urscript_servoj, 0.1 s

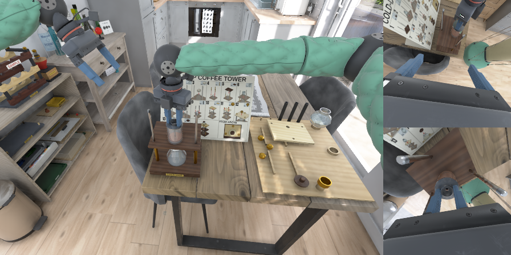R joints 95 31 -94 114 93 -87 113, 658 6 231, -1 0 -100, -50 -86 0, 29. L joints 91 55 -76 105 118 -83 -49, 737 205 379, -10 -52 -85, -98 19 0, 110. Torso joints 638. Base. Camera 148 -5 645, 75 -7 -66, -9 -100 0
servoj([1.6638, 0.5377, -1.6398, 1.9959, 1.6304, -1.5120, 1.9807]) # right
rq_move(188) # right
servoj([1.5799, 0.9550, -1.3232, 1.8344, 2.0609, -1.4434, -0.8479]) # left
rq_move(0) # left
set_torso([0.638])
set_base([0.000, 0.000, 0.0000])

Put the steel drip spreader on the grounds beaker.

servoj([1.6609, 0.5373, -1.6415, 1.9953, 1.6274, -1.5107, 1.9806]) # right
rq_move(202) # right
set_base([0.000, 0.000, 0.0001])
